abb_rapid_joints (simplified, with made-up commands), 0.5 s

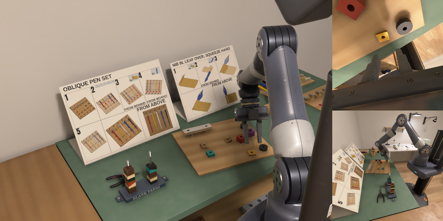R joints 36 53 75 -1 84 0, 385 -234 69, -44 30 -85, -58 -82 1, 35. Torso joints 531. Base. Camera -283 668 876, 68 -52 -52, -63 -78 -4
MoveAbsJ [35.5,52.9,75.2,-0.5,83.9,0.2], v10, fine, tool0;
g_MoveTo 35.2;
Set_torso [531.1];
Set_base [0.0,0.0,0.0];

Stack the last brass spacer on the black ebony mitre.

MoveAbsJ [35.4,54.5,75.1,-0.5,82.4,0.3], v40, fine, tool0;
Set_base [0.1,0.0,0.0];
